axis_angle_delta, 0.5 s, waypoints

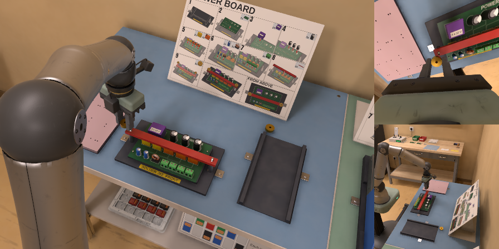R 467 143 84, -1 1 -100, -23 -97 0, 26. Base. Camera -12 -209 760, 61 22 -76, 40 -91 6

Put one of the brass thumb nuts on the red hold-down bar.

position: 0.8 -0.9 -1.0; rotation: -0.30 -0.95 -0.09 0.7; gripper: 0.1
base: 0.0 0.0 0.0
